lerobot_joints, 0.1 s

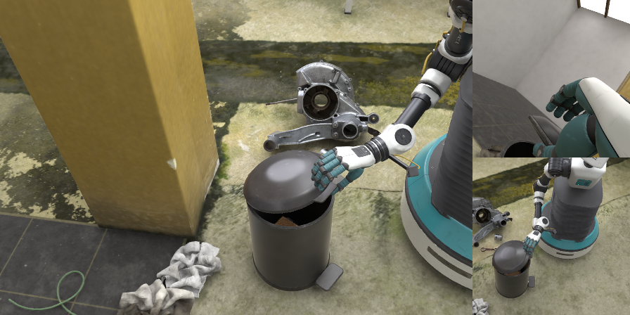R joints 0 14 105 -105 -25 121, 510 -274 447, 72 -24 -65, 62 -19 76, 46, tips 15 16 124, 21 78 125, 4 77 125, -13 78 122, -27 80 109. Torso joints 8. Camera 1152 204 1441, -41 -54 -74, -73 68 -9
{"j1.pos": -0.1, "j2.pos": 14.3, "j3.pos": 105.4, "j4.pos": -105.2, "j5.pos": -24.9, "j6.pos": 120.9, "grip.pos": 48, "thumb_x.pos": 15.5, "thumb_y.pos": 15.9, "thumb_z.pos": 124.3, "index_x.pos": 21.0, "index_y.pos": 77.7, "index_z.pos": 125.2, "middle_x.pos": 4.2, "middle_y.pos": 76.8, "middle_z.pos": 125.1, "ring_x.pos": -12.7, "ring_y.pos": 78.3, "ring_z.pos": 121.7, "little_x.pos": -27.4, "little_y.pos": 80.2, "little_z.pos": 109.0, "t1.pos": 8.1}

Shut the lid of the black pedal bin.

{"j1.pos": 1.4, "j2.pos": 14.8, "j3.pos": 95.4, "j4.pos": -128.8, "j5.pos": -30.8, "j6.pos": 146.5, "grip.pos": 47, "thumb_x.pos": 14.5, "thumb_y.pos": 16.9, "thumb_z.pos": 124.3, "index_x.pos": 21.1, "index_y.pos": 77.6, "index_z.pos": 125.2, "middle_x.pos": 4.2, "middle_y.pos": 76.9, "middle_z.pos": 125.1, "ring_x.pos": -12.7, "ring_y.pos": 77.7, "ring_z.pos": 121.0, "little_x.pos": -27.3, "little_y.pos": 80.6, "little_z.pos": 108.9, "t1.pos": 8.1}
